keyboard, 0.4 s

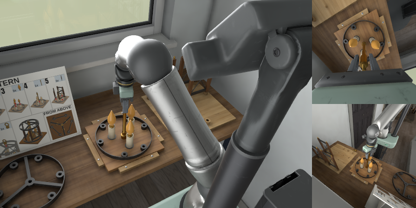R -50 761 815, 0 100 0, 18 0 -98, 30. Camera 1719, 6 67 74, 100 -10 0

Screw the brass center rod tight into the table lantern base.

> q47
